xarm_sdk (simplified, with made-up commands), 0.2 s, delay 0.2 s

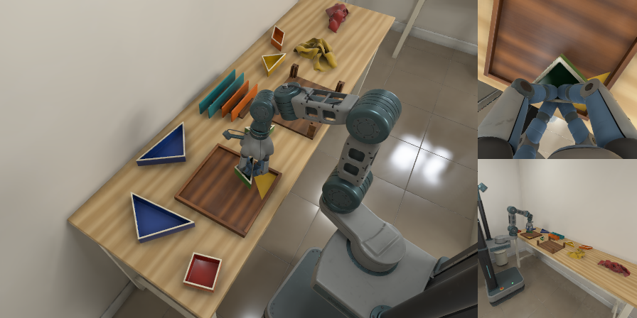R 501 49 112, -3 16 -99, -22 -96 -15, 6, tips 0 -12 156, 12 0 156, 0 13 156, -13 0 156. Base. Camera 163 541 963, 38 -47 -80, -76 -65 2
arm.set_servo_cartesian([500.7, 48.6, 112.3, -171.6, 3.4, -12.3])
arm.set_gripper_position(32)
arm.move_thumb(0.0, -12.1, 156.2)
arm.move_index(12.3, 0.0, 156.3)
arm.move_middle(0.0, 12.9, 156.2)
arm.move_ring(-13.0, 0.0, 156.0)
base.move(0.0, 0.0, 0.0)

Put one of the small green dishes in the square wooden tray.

arm.set_servo_cartesian([495.2, 87.0, 106.0, -171.7, 3.4, -32.2])
arm.set_gripper_position(0)
arm.move_thumb(0.0, 7.0, 144.5)
arm.move_index(-17.6, 0.0, 135.1)
arm.move_middle(0.0, -17.7, 134.8)
arm.move_ring(16.0, 0.0, 135.2)
